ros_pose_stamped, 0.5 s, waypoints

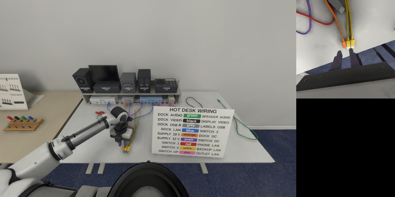R 494 149 59, -24 5 -97, -21 -98 0, 23. Base. Head 0 43. Camera 253 0 656, 73 0 -68, 0 -100 0
pose: {position: {x: 0.4940, y: 0.1494, z: 0.0590}, orientation: {x: -0.987, y: 0.105, z: 0.122, w: 0.012}}
gripper: {position: 0.0230}
base: {forward: 0.0000, left: 0.0000, turn_left: 0.000}
head: {pan: -0.001, tilt: 0.751}

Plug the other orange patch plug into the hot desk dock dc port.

pose: {position: {x: 0.5262, y: 0.1498, z: 0.0296}, orientation: {x: -0.984, y: 0.132, z: 0.122, w: 0.015}}
